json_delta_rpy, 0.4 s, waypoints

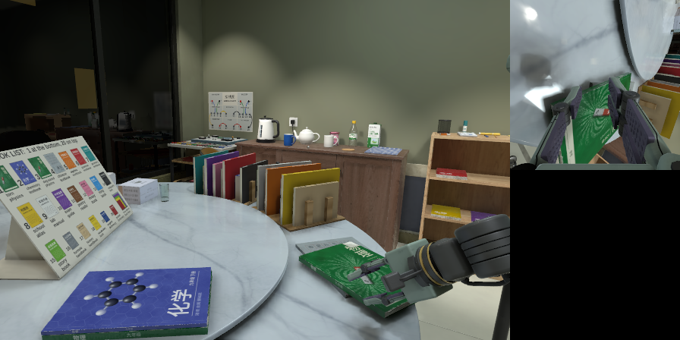R 687 4 35, 23 -73 -64, 19 -62 76, 37. Base. Camera 1038 490 379, -25 -95 -21, -97 25 1

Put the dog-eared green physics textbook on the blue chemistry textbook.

{"arm": {"position": {"x": -152.6, "y": 28.7, "z": 5.2}, "rotation": {"roll": -19.1, "pitch": -5.5, "yaw": 0.7}}, "base": {"forward": 0.0, "left": 0.1, "turn_left": 0.0}}
